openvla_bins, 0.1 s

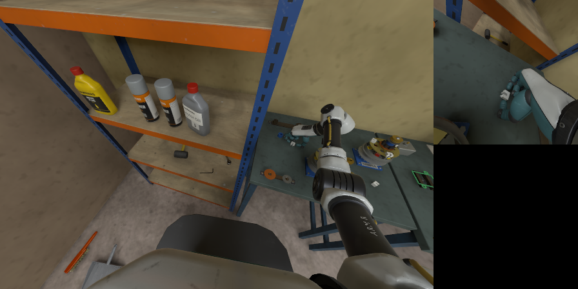R 395 -2 755, 0 61 79, -82 -45 35, 16, tips 17 25 107, 17 69 108, 6 43 74, -10 40 66, -21 39 59. Base. Head 9 51. Camera 604, -1 -61 -79

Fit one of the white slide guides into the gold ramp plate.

128 128 128 128 128 128 24 128 128 128 128 128 128 128 128 128 128 128 128 128 128 128 128 128 128 128 128
